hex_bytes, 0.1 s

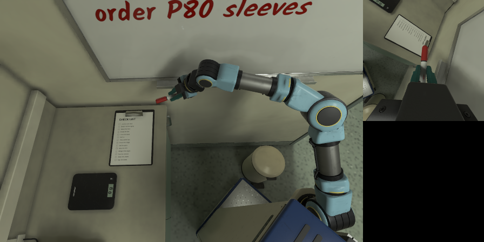R -56 749 440, -52 84 16, -30 -36 88, 15. Camera 1067, -2 92 40, 100 2 0

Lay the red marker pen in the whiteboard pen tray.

77B8C180C7957C887BFFB
